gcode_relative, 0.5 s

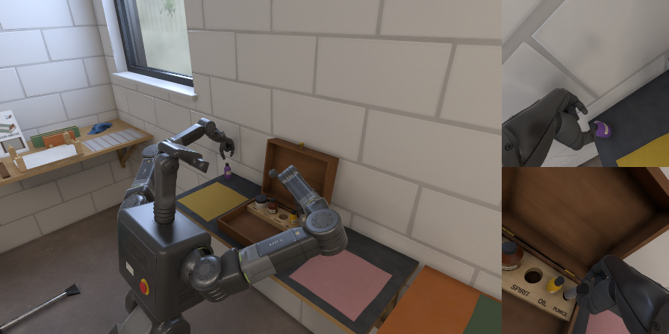R 588 -125 125, 1 0 -100, 100 1 1, 11, tips 15 27 124, 16 61 125, 7 45 64, -10 42 56, -22 42 51. L 685 461 142, 1 -1 -100, -100 -1 -1, 20, tips 15 -23 124, 15 -71 126, 6 -44 74, -10 -40 66, -21 -39 60. Base. Camera -272 -759 861, 60 65 -46, 72 -69 -3

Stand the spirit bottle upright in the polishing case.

T1 G91 G1 X0.0 Y0.0 Z0.0 A0.0 B0.0 C0.0 S0.0
T2 G91 G1 X2.5 Y9.2 Z-12.9 A0.0 B0.4 C0.1 S20.0
